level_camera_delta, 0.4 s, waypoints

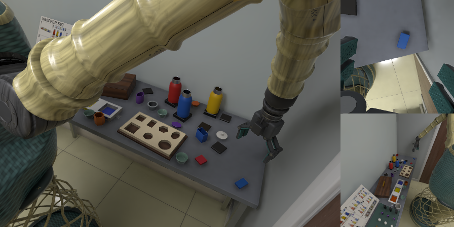R 358 556 526, 1 100 1, 54 0 -84, 112. Base. Camera 765, 7 63 77, 99 -10 0

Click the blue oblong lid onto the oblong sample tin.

R500600501 B500500500
